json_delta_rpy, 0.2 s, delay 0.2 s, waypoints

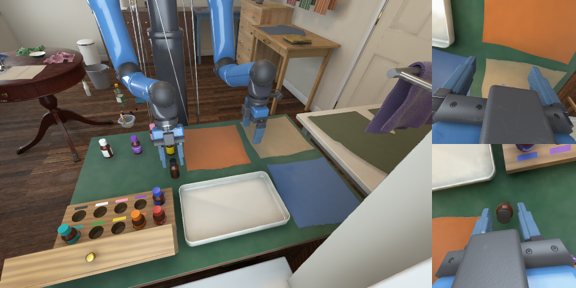R 550 -55 74, 34 0 -94, -1 -100 0, 46. L 498 244 112, 0 0 -100, -100 0 0, 94. Base. Camera 1023 -44 569, -71 21 -67, 25 97 3

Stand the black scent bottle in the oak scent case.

{"right": {"position": {"x": -0.1, "y": 0.0, "z": 0.5}, "rotation": {"roll": -0.1, "pitch": -0.3, "yaw": -0.4}, "grip": 0.07}, "left": {"position": {"x": -0.1, "y": -0.2, "z": 0.5}}, "base": {"forward": 0.3, "left": 0.1, "turn_left": 0.0}}
